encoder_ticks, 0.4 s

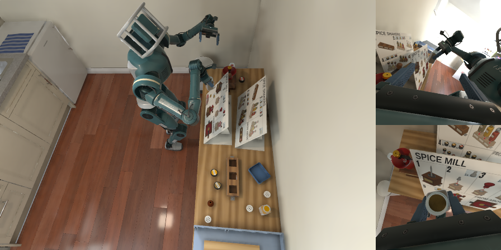R joints 83 36 -64 125 -106 100 60, 416 -88 1102, 39 15 -91, 38 -92 2, 45. L joints 26 41 5 103 -51 88 -34, 409 213 1172, -2 -100 -7, -96 0 28, 110. Torso joints 431. Base. Camera 423 -994 2192, -11 48 -87, 99 5 -10
2989,2460,1317,3472,845,3190,2732,45,2349,2519,2100,3221,1467,3050,1662,110,431,0,0,2048

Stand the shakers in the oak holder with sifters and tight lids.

2990,2461,1318,3473,846,3191,2732,35,2349,2519,2101,3223,1467,3050,1662,110,431,11,35,2038
